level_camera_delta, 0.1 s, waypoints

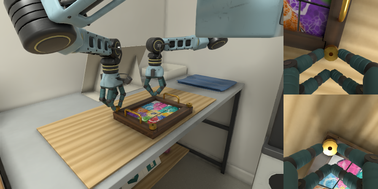R 59 267 763, 0 100 0, 96 0 -28, 18, tips 19 -18 130, 19 16 130, -19 6 127, -19 -5 127. L -117 267 618, 0 100 0, -52 0 -86, 18, tips 19 17 131, 19 -17 131, -19 -7 127, -19 6 127. Base. Camera 332, 0 34 94, 100 1 0

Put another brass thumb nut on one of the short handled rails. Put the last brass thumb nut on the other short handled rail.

R500504501500500500485t500514495i500478490m500490495r500510495 L500504501500500500485t500491497i500516494m500504498r500496498 B500500500
